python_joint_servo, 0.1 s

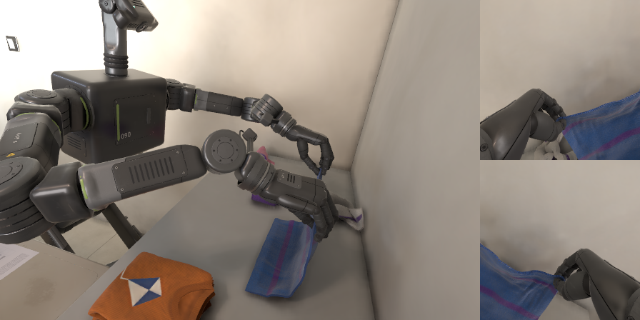R joints 86 39 -70 87 -129 47 -134, 685 -135 1015, 36 27 -89, 90 16 41, 0, tips 17 45 122, 20 58 125, 4 55 124, -12 52 122, -28 53 109. L joints 87 34 -73 100 29 -75 76, 643 113 1016, 43 -11 -90, -90 -15 -41, 0, tips 16 -44 122, 20 -58 125, 4 -54 124, -13 -51 122, -28 -53 109. Torso joints 238. Base. Camera 715 -563 1304, -38 83 -40, 89 45 9
right.servo_j([1.492, 0.679, -1.219, 1.513, -2.253, 0.829, -2.341])
right.gripper.move(0.000)
right.move_thumb(0.017, 0.045, 0.122)
right.move_index(0.020, 0.058, 0.125)
right.move_middle(0.004, 0.055, 0.124)
right.move_ring(-0.012, 0.052, 0.122)
right.move_little(-0.028, 0.053, 0.109)
left.servo_j([1.515, 0.594, -1.273, 1.745, 0.511, -1.309, 1.328])
left.gripper.move(0.000)
left.move_thumb(0.016, -0.044, 0.122)
left.move_index(0.020, -0.058, 0.125)
left.move_middle(0.004, -0.054, 0.124)
left.move_ring(-0.013, -0.051, 0.122)
left.move_little(-0.028, -0.053, 0.109)
torso.move(0.238)
base.move(0.000, 0.000, 0.000)

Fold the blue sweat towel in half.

right.servo_j([1.492, 0.678, -1.219, 1.514, -2.255, 0.829, -2.339])
right.move_thumb(0.018, 0.060, 0.115)
right.move_index(0.020, 0.045, 0.120)
right.move_middle(0.004, 0.052, 0.123)
right.move_little(-0.027, 0.054, 0.109)
left.move_thumb(0.017, -0.059, 0.115)
left.move_index(0.020, -0.045, 0.120)
left.move_middle(0.004, -0.050, 0.122)
